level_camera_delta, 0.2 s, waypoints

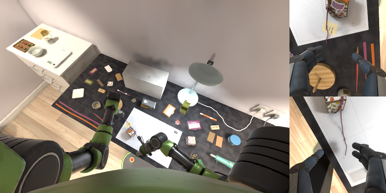R -8 938 106, -14 98 16, 76 0 65, 73, tips 0 -46 146, 12 44 147, -12 44 146. L -206 938 309, 15 99 -4, -72 8 -69, 73, tips 0 46 146, 12 -44 147, -12 -44 147. Base. Head 0 62. Camera 1015, 0 88 47, 100 0 0

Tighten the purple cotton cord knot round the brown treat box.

R504472497500500500501t500500500i500500500m500500500 L497470500512499500501t500500500i500501500m500501500 B500500500
